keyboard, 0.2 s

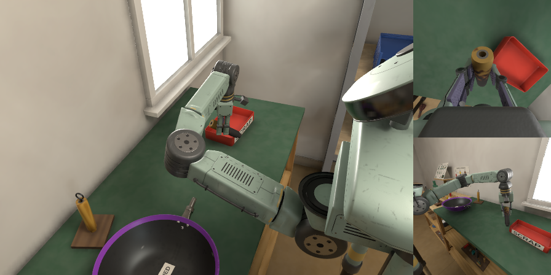R 28 719 979, -6 99 15, -6 -16 99, 30. Base. Camera 845, -3 62 79, 100 4 0

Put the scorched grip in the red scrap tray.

> d4 f2 w23 i2 q11 l6 x12
